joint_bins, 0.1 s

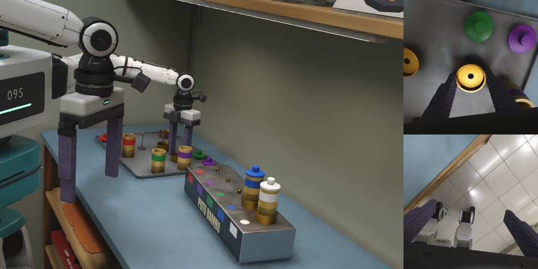R joints 149 19 -135 98 -36 74 -133, 424 -121 260, 0 0 -100, 0 -100 0, 128. L joints 87 105 -98 75 93 -81 41, 231 715 30, -1 0 -100, 95 -31 -1, 52. Torso joints 374. Base. Camera 911 -870 637, -34 89 -29, 92 38 9

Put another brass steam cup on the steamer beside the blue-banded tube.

128 128 128 128 128 128 128 255 129 129 138 129 125 118 128 86 128 128 128 128
